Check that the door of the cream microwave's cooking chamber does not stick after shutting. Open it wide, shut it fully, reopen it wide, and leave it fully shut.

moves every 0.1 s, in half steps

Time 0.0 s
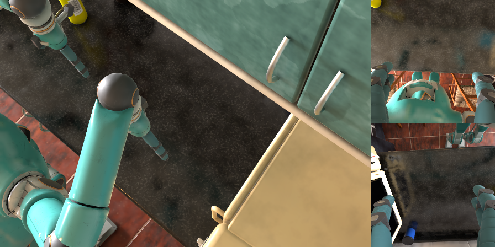C569 R462740333500600501423500564126t500425646i512574647m488574647e438707267 L413744388500600500577500436126t500575645i512426647m488426647e348704421

Rt500501500i500499500m500499500
R504502496498494500500t500509500i500491500m500491500
R508508490492482498500t500512500i500488500m500488500
R512512486488474496500t500511500i500489500m500489500
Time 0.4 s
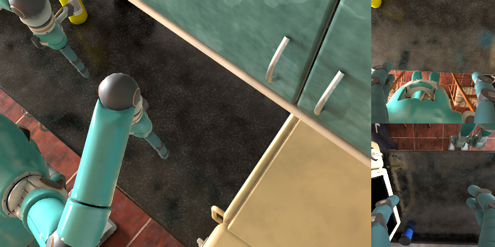C569 R463741331501600497418503557112t500435646i512563647m488563647e439708267 L413744388500600500577500436126t500575645i512426647m488426647e348704421

R516514484486470496500t500508499i500490499m500490499
R516514482486468496500t500506500i500489500m500489500
R516514480486466496500t500506500i500489500m500489500
R516514480484466496500t500506500i500488500m500488500
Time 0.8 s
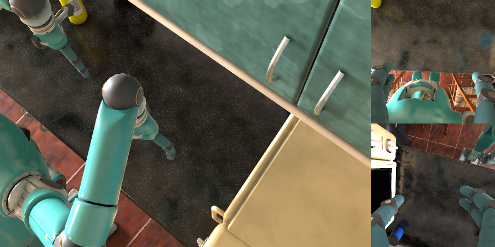C569 R467744327506599487407510534091t500443646i512551647m488551647e442710267 L413744388500600500577500436126t500575645i512426647m488426647e348704421

R516514482484468496500t500507500i500489500m500489500
R516514482486468496500t500508500i500489500m500489500
R516514482486466494500t500508500i500495500m500495500
R516514480486468494500t500509500i500495500m500495500
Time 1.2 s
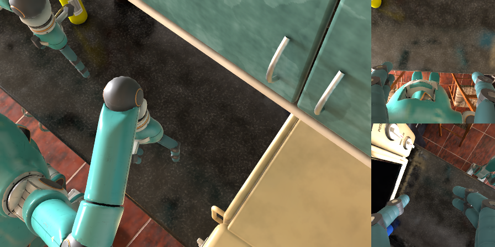C569 R471747322514597478402516508072t500452646i512540647m488540647e444712266 L413744388500600500577500436126t500575645i512426647m488426647e348704421

R514514480486468496500t500509500i500495500m500495500e500504492
R514514482484468496500t500509500i500496500m500496500e488496490
R514514482484466496500t500502500i500496500m500496500e486496490
R514514480486466496500t500511498i500489498m500489498e488498486
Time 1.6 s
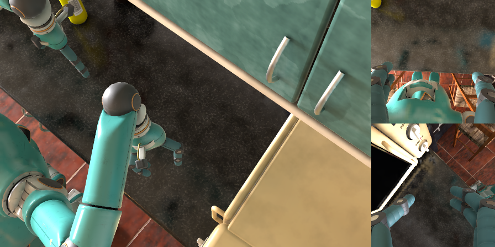C569 R474750318523593472404518481059t500460646i512536647m488536647e443713264 L413744388500600500577500436126t500575645i512426647m488426647e348704421

R516514480486468496500t500504499i500497499m500497499e486498484
R516514480486468496500t500512498i500493499m500493499e492504484
R514514480486468496500t500498501i500505501m500505501e496510482
R516514482486466494500i500505501m500505501e488506480
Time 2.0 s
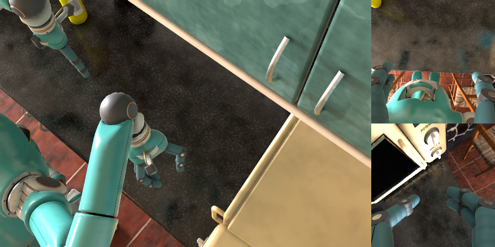C569 R478753314533589470412518456047t500467645i512532646m488532646e441714260 L413744388500600500577500436126t500575645i512426647m488426647e348704421

R516516480486466496500e488506480
R514514478484468496500t500497500e496514478
R514514480486468496500
R516516480486468496500
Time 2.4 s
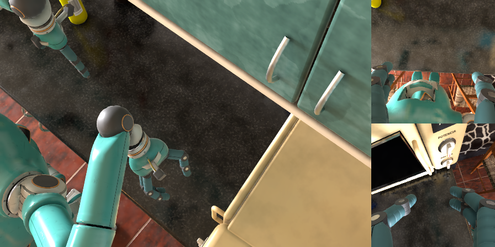C569 R481756309544585470427514434055t500463645i512535647m488535647e440717255 L413744388500600500577500436126t500575645i512426647m488426647e348704421

R516514480486468496500
R514514480484468494500
R514514478484468494500e480516470
R516514478486466496500e478520468
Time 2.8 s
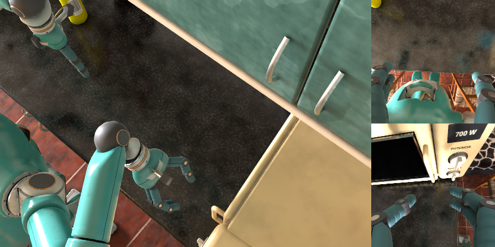C569 R485759304554579473446508416056t500463645i512535647m488535647e436720249 L413744388500600500577500436126t500575645i512426647m488426647e348704421

R516514480486466496500
R514512480486470496500e472516470
R512512482488474496500e482524472
R508510488492480498500e492522480
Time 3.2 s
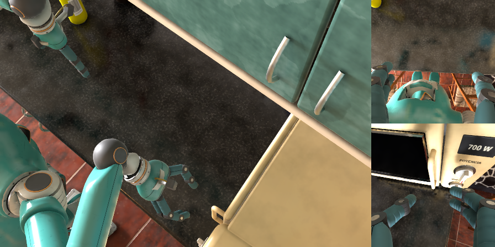C569 R488762300562576478466501406056t500463645i512535647m488535647e431724242 L413744388500600500577500436126t500575645i512426647m488426647e348704421

R504504494
hold
hold
R502500500t500501500i500499500m500499500
R510502498500498504500t500509500i500491500m500491500
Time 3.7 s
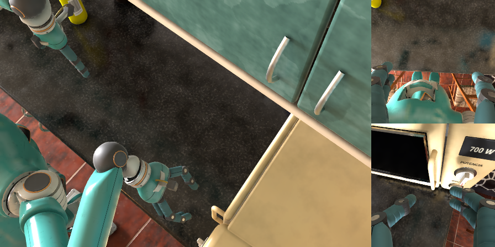C569 R488762300562575479468500405056t500463645i512535647m488535647e430725241 L413744388500600500577500436126t500575645i512426647m488426647e348704421

R520506496502496508500t500512500i500488500m500488500
R532512494504496512500t500512500i500488500m500488500
R540516492504496514500t500506500i500496500m500496500e516518498
R538520490504496514500t500508498i500494498m500494498e522526496
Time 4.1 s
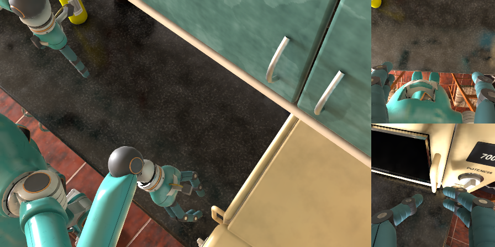C569 R494765299556581482471500404032t500475645i512524647m488524647e432727241 L413744388500600500577500436126t500575645i512426647m488426647e348704421

R536520490504496512500t500503500i500496500m500496500e518520498
R530518492504498510500t500506499i500495499m500495499
R524516492502500508500t500515495i500488497m500488497
R520514494500500506500t500502500i500499500m500499500
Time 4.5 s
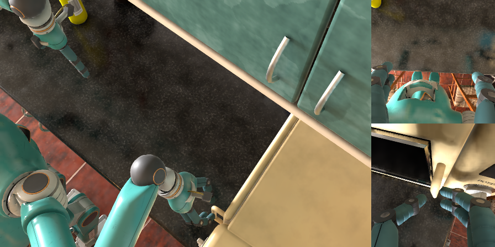C569 R501769297550586486472500404017t500483644i512518645m488518645e435730241 L413744388500600500577500436126t500575645i512426647m488426647e348704421

R516512494t500508497i500493498m500493498
R508508498t500493503i500504502m500504502
R502502498502500500500
Ri500504502
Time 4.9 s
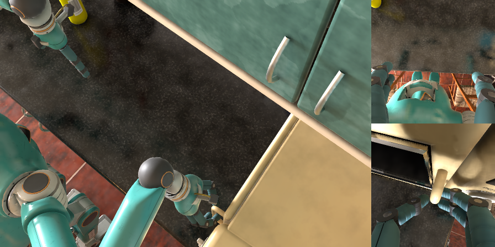C569 R503771296548586486473500404017t500483644i512517646m488516646e436730241 L413744388500600500577500436126t500575645i512426647m488426647e348704421

R500498500500500500500
R500500500
Rt500504500i500496500m500496500
Ri500495500m500495500
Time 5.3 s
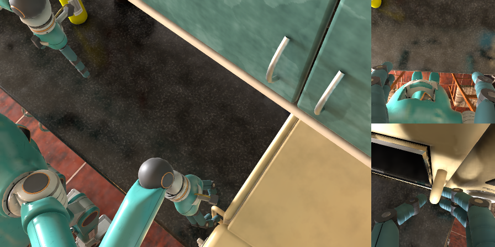C569 R503771296548586486473500404019t500481645i512518647m488518647e436730241 L413744388500600500577500436126t500575645i512426647m488426647e348704421

Rt500505500i500494500
Rt500504500i500494500m500495500
Rt500504500i500494500m500495500
Rt500504500i500494500m500495500
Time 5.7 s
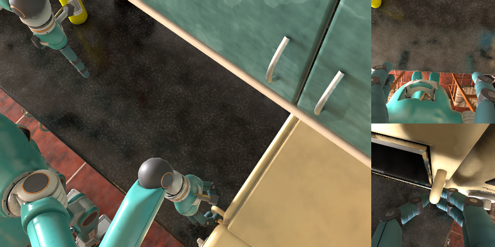C569 R503771296548586486473500404007t500487645i512511647m488512647e436730241 L413744388500600500577500436126t500575645i512426647m488426647e348704421

Rt500504500i500494500m500499500
Rt500501500i500498499m500499499
Rt500510495i500492496m500491496
Rt500519489i500485491m500483492
R500500502i500485492m500484493
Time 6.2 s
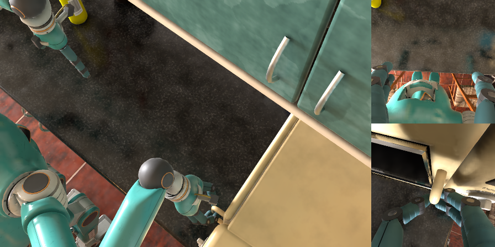C569 R503771296548586486473500404001t500490644i512507646m488510646e436730241 L413744388500600500577500436126t500575645i512426647m488426647e348704421

R494498506t500518491i500486493
R488498510i500487494m500484493
R478498518t500519490i500485493m500482492
R468498528500502500500t500521488i500482491m500479490
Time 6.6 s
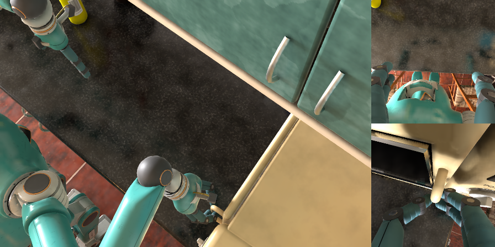C569 R502771297549586485472500404001t500492644i512508647m488511647e436730242 L413744388499600500577500436126t500575645i512426647m488426647e348704421

R456498538t500523486i500478488m500477489
R458498538i500481490
R460498542t500524485m500478489e528506516
R458498546t500522487i500483491m500480490e538510522
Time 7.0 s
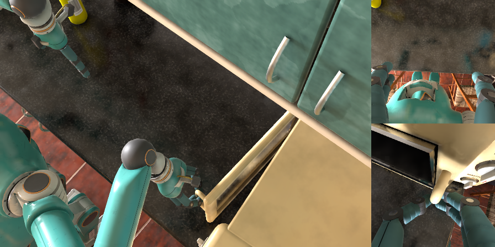C569 R493771307548587485471499404000t500491644i512507646m488510647e441730245 L413744388500600500577500436126t500575645i512426647m488426647e348704421

R464498542t500523486i500482490m500479489
R472498532t500524485i500481490m500478489
hold
R494498502
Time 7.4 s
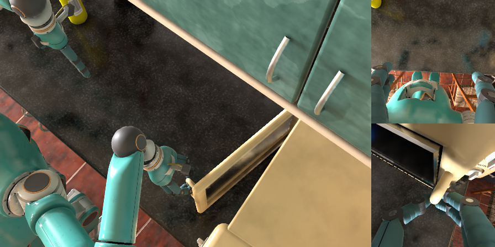C569 R488771313548587485471499404000t500491644i512506646m488510646e447731249 L413744388500600500577500436126t500575645i512426647m488426647e348704421

hold
hold
R498498498t500519489i500487493m500484492
Rt500507497i500495498m500494498
Rt500499500i500501500m500501500
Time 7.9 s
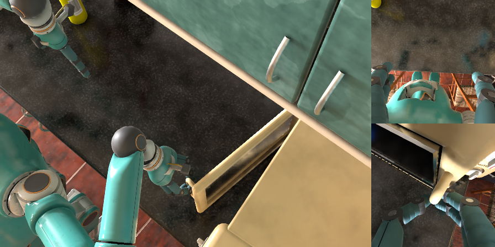C569 R488771313548587485471499404001t500490645i512506646m488510646e447731249 L413744388500600500577500436126t500575645i512426647m488426647e348704421

Rt500498500i500502500m500503500
Rt500497499i500503499m500504500
Rt500497499i500504499m500505500
Rt500488500i500516500m500512500
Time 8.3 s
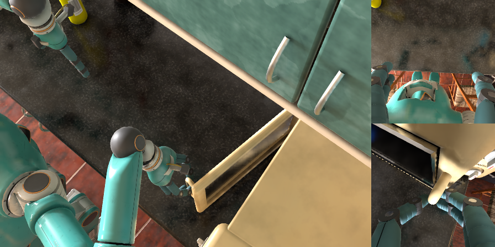C569 R488771313548586485471499404010t500486644i512510646m488514646e447731248 L413744388500600500577500436126t500575645i512426647m488426647e348704421

Rt500477500i500523500m500519500
Rt500479501i500524501m500520501
Rm500514500
Ri500508500
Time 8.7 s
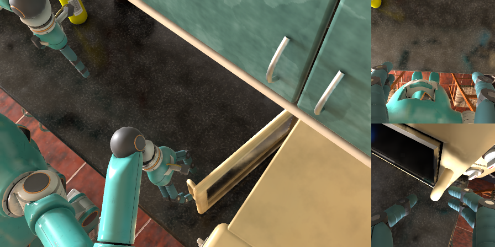C569 R488771313548586485471500404053t500464645i512534647m488534647e447731248 L413744388500600500577500436126t500575645i512426647m488426647e348704421

hold
R498498500
R488492504
R478484510500496500500
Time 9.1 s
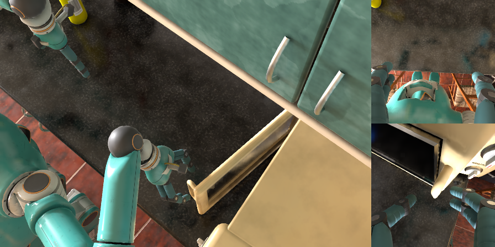C569 R486769313548586485472500404056t500463645i512536646m488536646e447731249 L413744388500600500577500436126t500575645i512426647m488426647e348704421

R476464514500490500500e502494506
R480444514500484498500e494484506
R490430512500478494500e484478500
R502422512500470490500e476476496
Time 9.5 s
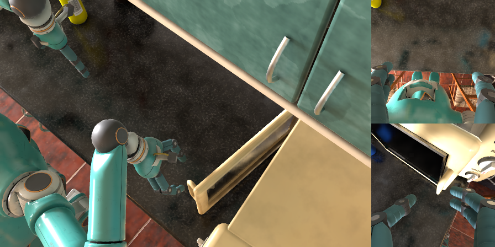C569 R483756316553585493486500401056t500463645i512536646m488536646e446729249 L413744388500600500577500436126t500575645i512426647m488426647e348704421

R512422512498466488500e472474494
R522426512498466490500e480484496
R538430512500466490500
R554440509502466490500
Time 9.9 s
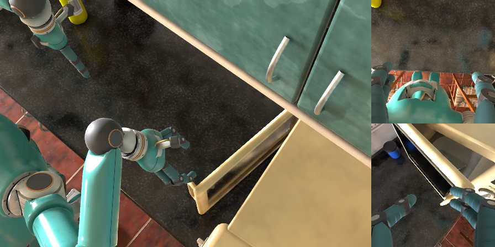C569 R490740319560580507512500401056t500463645i512536646m488536646e443726249 L413744388500600500577500436126t500575645i512426647m488426647e348704421

R568460503504466488500
R574484495504468486500e498522482
R574500489504472488500e494522478
R570512489502476490500
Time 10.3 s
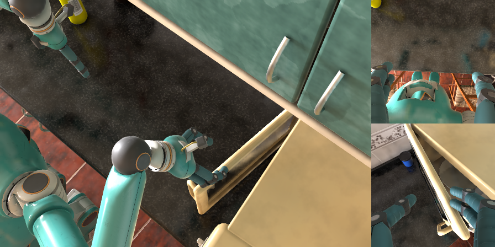C569 R506737318563575523534500406056t500463645i512536646m488536646e443730246 L413744388500600500577500436126t500575645i512426647m488426647e348704421

R554532495500482494500
R532548504500490498500
R510550510
R492544518
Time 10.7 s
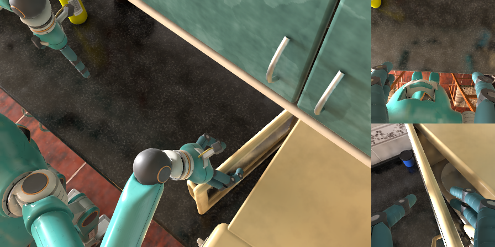C569 R512747320562573527540500408056t500463645i512536646m488536646e441731244 L413744388500600500577500436126t500575645i512426647m488426647e348704421

R470528538500504498500
R455510562
R447502583500502498500e558508543
R451500591e581520561
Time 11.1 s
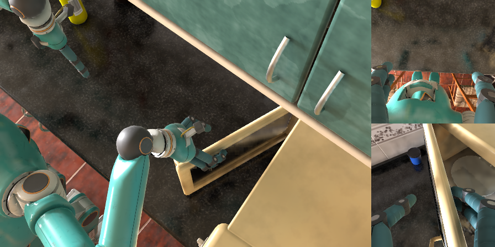C569 R502749334564573526538499408056t500463645i512536646m488537646e447731249 L413744388500600500577500436126t500575645i512426647m488426647e348704421

R461500594502500500500e597534585
R469502598502502500500e609552613
R479502602502506498500e603556639
R485500606502510496500e580540653
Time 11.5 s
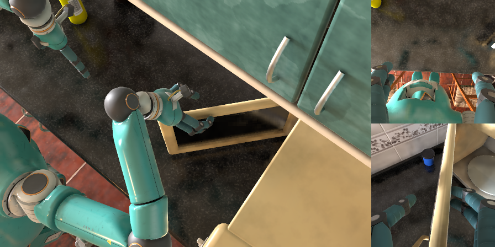C569 R496749356565572525535500406056t500463645i512536646m488536646e469741272 L413744388500600500577500436126t500575645i512426647m488426647e348704421

R493500606502514494500e550516643
R501500606502516492500e523492628
R511502606502518492500e505474614
R521502604502522490500e493466606
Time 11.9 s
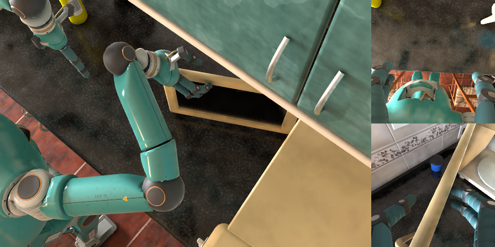C569 R498749379571568516522500402056t500463645i512536646m488536646e476741301 L413744388500600500577500436126t500575645i512426647m488426647e348704421

R529500598504524488500e485464596
R531502586502522486500e479468588
R527500562502518490500e479470562
R520502538502512494500e482476538
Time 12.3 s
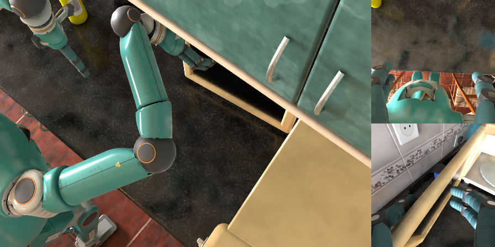C569 R504749395578562504506499400057t500463645i512536646m488536646e472733320 L413744388500600500577500436126t500575645i512426647m488426647e348704421

R512500516
hold
hold
R500502498500500500500
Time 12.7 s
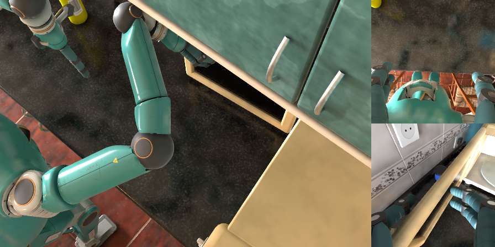C569 R505749396579561504505500400057t500463645i512536646m488536646e471732323 L413744388500600500577500436126t500575645i512426647m488426647e348704421

R500500496
R494500486500496502500e502494482
R486500472500490504500e502482454
R475500444500482508500
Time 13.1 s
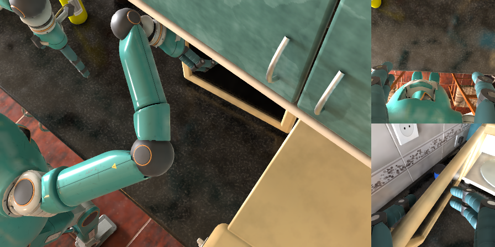C569 R502749392577563508510500401057t500463645i512536646m488536646e471730318 L413744388500600500577500436126t500575645i512426647m488426647e348704421

R467498420498476512500
R469500404496476512500
R475500400496478512500
R485500396496480512500
